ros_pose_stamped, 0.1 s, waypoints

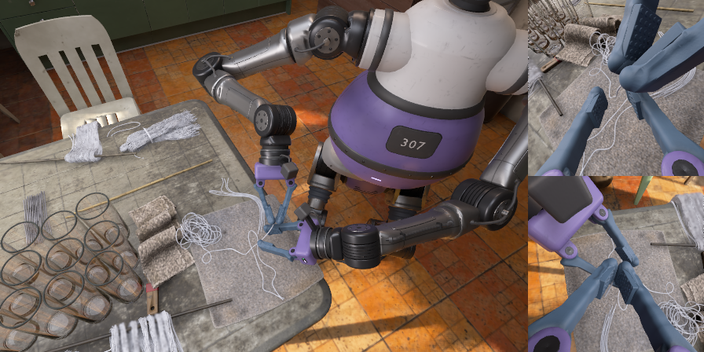R 442 -279 156, 67 22 -71, 31 -95 0, 0. L 468 -287 104, -6 -87 -48, -100 7 0, 24. Camera 757 -228 725, -59 -15 -80, -27 96 2
right_pose: {position: {x: 0.4422, y: -0.2789, z: 0.1560}, orientation: {x: -0.913, y: -0.144, z: -0.377, w: 0.059}}
right_gripper: {position: 0.0000}
left_pose: {position: {x: 0.4683, y: -0.2868, z: 0.1036}, orientation: {x: 0.588, y: -0.630, z: 0.347, w: 0.372}}
left_gripper: {position: 0.0238}

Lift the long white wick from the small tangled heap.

right_pose: {position: {x: 0.4424, y: -0.2788, z: 0.1560}, orientation: {x: -0.913, y: -0.144, z: -0.377, w: 0.059}}
right_gripper: {position: 0.0027}
left_pose: {position: {x: 0.4681, y: -0.2886, z: 0.1035}, orientation: {x: 0.589, y: -0.629, z: 0.348, w: 0.369}}
